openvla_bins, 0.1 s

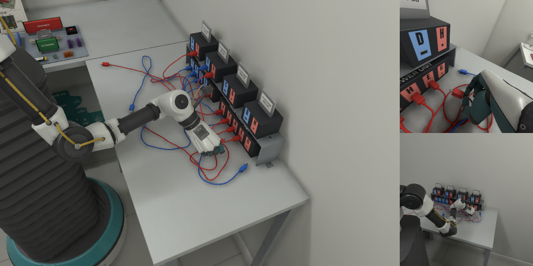R 55 52 1018, 27 45 85, 60 62 -51, 0, tips 17 35 107, 19 51 108, 6 45 63, -10 43 57, -22 41 51. Base. Camera 825, 6 -66 -75

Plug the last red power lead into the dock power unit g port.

139 132 132 128 133 135 1 128 128 128 129 128 127 128 128 128 128 128 129 128 128 128 128 128 128
